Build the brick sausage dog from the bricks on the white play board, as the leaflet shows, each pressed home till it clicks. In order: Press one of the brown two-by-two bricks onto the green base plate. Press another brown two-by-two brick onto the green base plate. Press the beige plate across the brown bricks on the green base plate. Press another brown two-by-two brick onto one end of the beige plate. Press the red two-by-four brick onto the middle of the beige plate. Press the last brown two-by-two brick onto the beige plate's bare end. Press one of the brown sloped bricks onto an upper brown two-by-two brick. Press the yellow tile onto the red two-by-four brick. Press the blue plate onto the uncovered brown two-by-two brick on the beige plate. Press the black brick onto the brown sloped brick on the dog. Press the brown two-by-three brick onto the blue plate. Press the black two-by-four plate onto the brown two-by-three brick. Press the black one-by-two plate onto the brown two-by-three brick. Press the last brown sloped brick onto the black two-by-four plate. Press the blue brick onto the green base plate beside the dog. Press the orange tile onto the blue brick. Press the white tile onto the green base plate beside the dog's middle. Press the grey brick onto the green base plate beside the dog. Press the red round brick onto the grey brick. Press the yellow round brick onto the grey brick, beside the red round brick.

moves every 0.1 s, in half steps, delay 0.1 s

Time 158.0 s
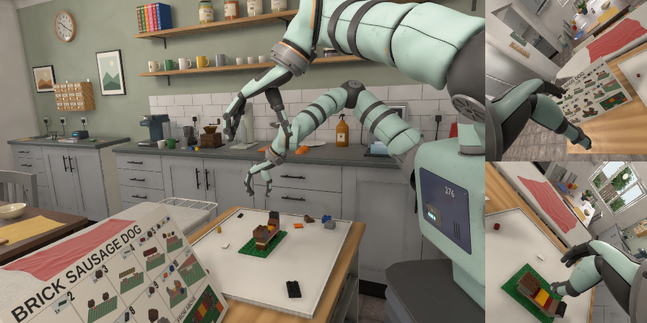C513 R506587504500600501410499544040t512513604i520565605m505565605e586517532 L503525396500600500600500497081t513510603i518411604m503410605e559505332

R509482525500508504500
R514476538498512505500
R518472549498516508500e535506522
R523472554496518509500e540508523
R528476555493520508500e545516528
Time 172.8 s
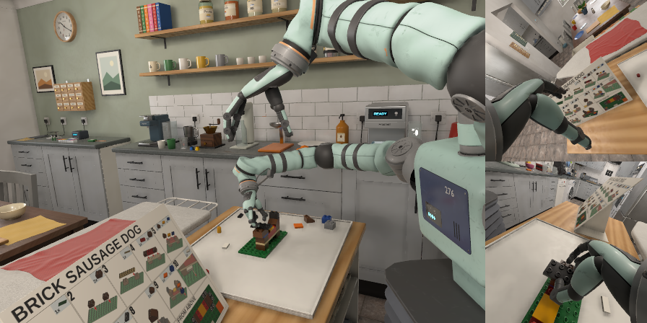C513 R507613503544588481452505412021t514516591i514561592m505536558e568568542 L503525396500600500600500497081t513510603i518411604m503410605e559505332

R502490499506500510500i500495500
R504494500509500520500i501495500
R504496500511500528500t500502500i501495500
R504498500516498537500t500502500i500495500
R506500499517498543500t500503500i500495500
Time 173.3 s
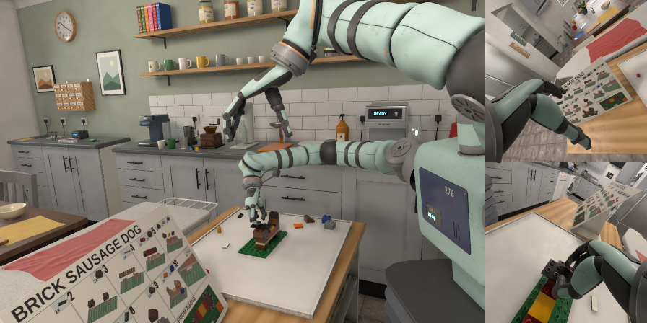C513 R506612504523597491452503412011t514522591i515554592m505536562e575566546 L503525396500600500600500497081t513510603i518411604m503410605e559505332

R506498499515500540500t500503500i500495500
R504498500513500532500t501504500i501495500
R502502499508500518500i501494500
R501506497t501504499i501494499
R501508497t500503499i501495499
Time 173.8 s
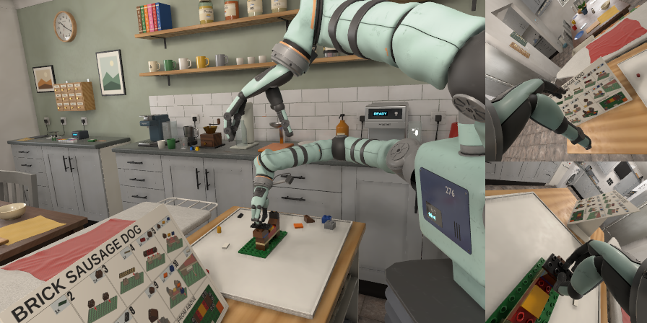C513 R506614504500600500452500412002t515527591i516546592m505536562e583564550 L503525396500600500600500497081t513510603i518411604m503410605e559505332

R502508499t499503499i500496499
R503510498t500503500
R503512498t500503501
R501514497
R501516497t500502502
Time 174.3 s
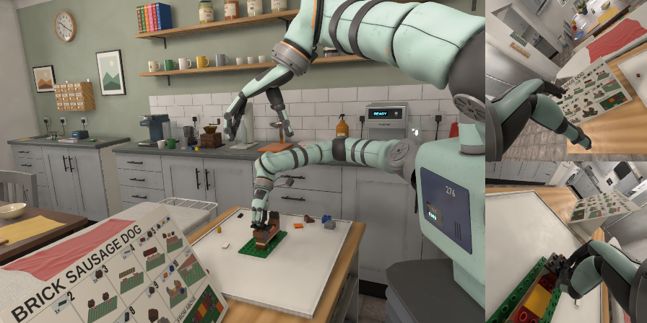C513 R506615504500600500452500413000t515532588i516542591m505536562e583565550 L504525396500600500600500497081t513510603i518411604m503410605e559505332

hold
hold
R501506497
R503496498t499497503i499508501
R503486498500502500500t499494503i498510501
R503476501500504500500t499496503i499506500
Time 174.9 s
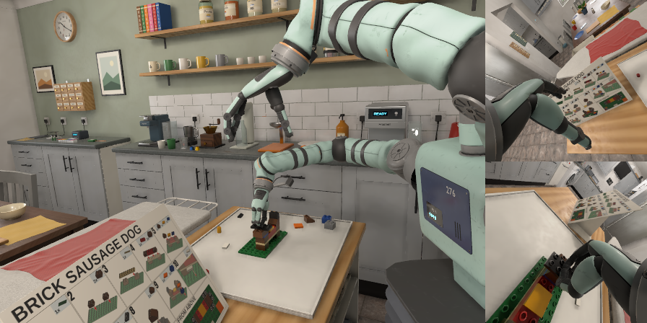C513 R506615504500600500451500413000t515532589i516546591m505536562e583565550 L503525396500600500600500497081t513510603i518411604m503410605e559505332

R501466511500514500500t500492501i499507500
R498466522500526500500t500490500i499510500
R493480533499540498500t499486500i498514500
R489494543500552496500
R490500547500558496500t499494500
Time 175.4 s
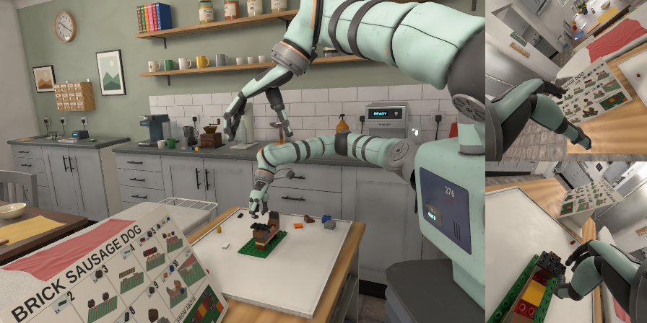C513 R505609510501600499431501427019t514518591i514561592m505536562e588559551 L503525396500600500600500497081t513510603i518411604m503410605e559505332

R490502547499558498500
R490504547499558498500
R490504547499558498500
R491504549499558498500
R491504549499558498500
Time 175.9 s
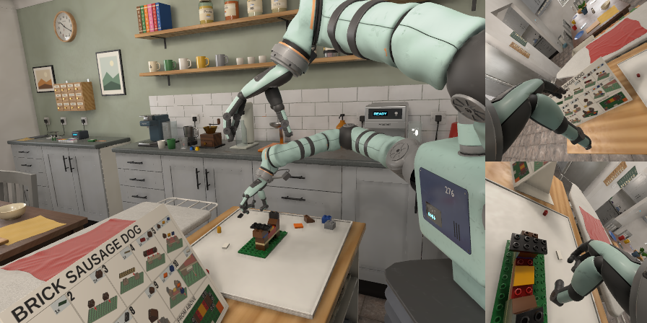C513 R501611524504600496403503475024t513514591i513565592m505536562e592554552 L503525396500600500600500497081t513510603i518411604m503410605e559505332

R490506547499556498500
R490508547499556498500
R491508546499558498500
R490508547498558501500
R490508547498558501500
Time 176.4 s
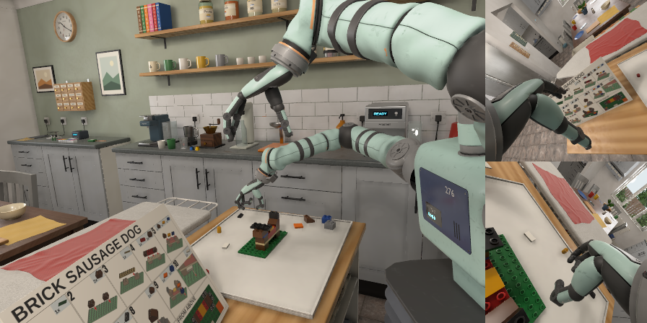C513 R498613537502600491404505528024t513514591i513565592m505536562e590555552 L503525396500600500600500497081t513510603i518411604m503410605e559505332

R492508548498558501500
R492508548498558501500
R491510546498558501500
R491510546500558500500
R490510547500558500500e463516486
